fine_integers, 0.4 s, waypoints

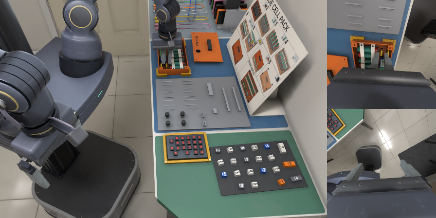R 327 -263 277, 0 0 -100, 0 -100 0, 110. L 306 353 53, 0 0 -100, -89 -46 0, 14. Base. Camera 629 -432 777, -25 58 -77, 92 40 1
32653,-26280,27716,31407,0,-29,11000,30585,35350,5287,26782,-16389,-15,1398,0,0,0

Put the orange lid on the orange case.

32708,-26243,27707,31406,-2,-37,11000,37716,47631,6131,26443,-16914,63,2599,-2,-9,-1
